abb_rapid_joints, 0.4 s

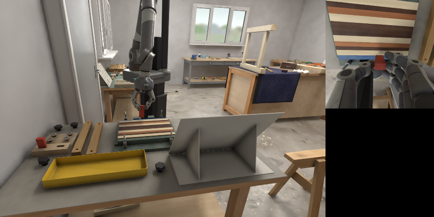R joints -81 21 -26 134 0 29 80, 294 311 986, 11 -2 -99, 80 -60 10, 26, tips 0 -25 176, 30 21 177, 0 24 179, -30 19 178. Torso joints 853. Base. Camera 908 1037 1353, -69 -62 -37, -68 73 3
MoveAbsJ [-81.2,20.6,-26.0,134.0,-0.5,29.2,79.9], vmax, fine, tool0;
g_MoveTo 25.8;
Set_thumb [0.0,-25.2,176.2];
Set_index [30.3,20.9,177.2];
Set_middle [0.0,24.0,178.9];
Set_ring [-30.3,19.2,177.6];
Set_torso [852.9];
Set_base [0.0,0.0,0.0];

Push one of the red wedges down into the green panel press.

MoveAbsJ [-92.1,18.6,-26.8,137.2,-2.4,28.9,91.4], vmax, fine, tool0;
g_MoveTo 10.9;
Set_thumb [0.0,-18.2,174.2];
Set_index [30.3,19.8,177.2];
Set_middle [0.0,15.0,176.6];
Set_ring [-30.3,17.2,176.8];
